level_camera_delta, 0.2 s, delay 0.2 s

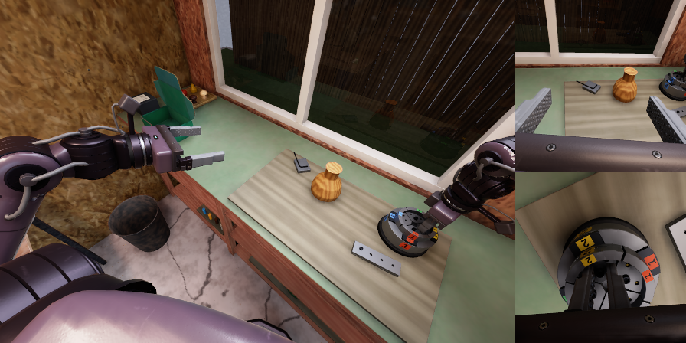R 487 534 274, 0 100 0, -85 0 -52, 13. L -118 294 360, 78 31 54, 58 -4 -81, 110. Base. Camera 631, 0 74 68, 100 0 0

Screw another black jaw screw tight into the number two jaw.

R500497500500492500500 L500500500500500500500 B500500500
